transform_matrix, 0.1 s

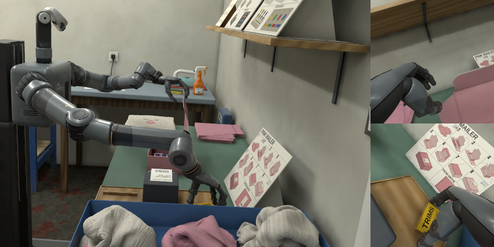R 738 -438 33, 1 0 -100, 92 39 1, 87, tips 17 -6 124, 28 96 126, 6 100 125, -17 99 121. L 629 166 272, 47 -35 -81, -88 -15 -44, 40, tips 17 -19 124, 26 -75 125, 6 -75 124, -15 -75 121. Base. Camera 636 -1641 626, 1 97 -26, 100 1 8
right matrix: -0.395 0.919 0.008 0.738 0.919 0.395 -0.001 -0.438 -0.004 0.007 -1.000 0.033; gripper: 0.087; thumb: 0.017 -0.006 0.124; index: 0.028 0.096 0.126; middle: 0.006 0.100 0.125; ring: -0.017 0.099 0.121
left matrix: -0.035 -0.883 0.468 0.629 -0.925 -0.149 -0.349 0.166 0.378 -0.445 -0.812 0.272; gripper: 0.040; thumb: 0.017 -0.019 0.124; index: 0.026 -0.075 0.125; middle: 0.006 -0.075 0.124; ring: -0.015 -0.075 0.121
base: 0.000 0.000 0.000

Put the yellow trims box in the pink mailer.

right matrix: -0.394 0.919 0.010 0.737 0.919 0.395 -0.003 -0.438 -0.007 0.008 -1.000 0.026; thumb: 0.017 -0.006 0.123; index: 0.029 0.100 0.125; ring: -0.018 0.099 0.121
left matrix: -0.035 -0.883 0.468 0.629 -0.925 -0.149 -0.349 0.166 0.378 -0.445 -0.812 0.273; thumb: 0.017 -0.019 0.123; ring: -0.015 -0.076 0.121
